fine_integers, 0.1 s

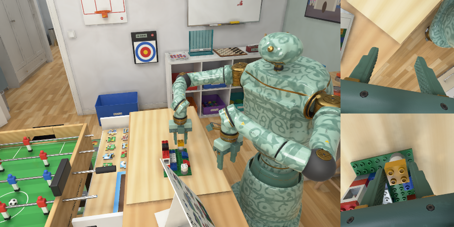R 522 -186 72, 1 0 -100, -92 40 -1, 39. L 483 121 151, 0 0 -100, -99 -12 0, 60. Base. Camera 974 660 780, -37 -79 -49, -89 45 -4
52202,-18630,7211,-17247,26217,-106,3859,48254,12063,15100,-23525,20779,53,5965,0,0,0

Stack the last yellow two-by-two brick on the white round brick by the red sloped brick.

52094,-18826,8642,-17249,26204,-111,4559,48218,12078,15135,-23523,20773,43,5965,-19,9,-4
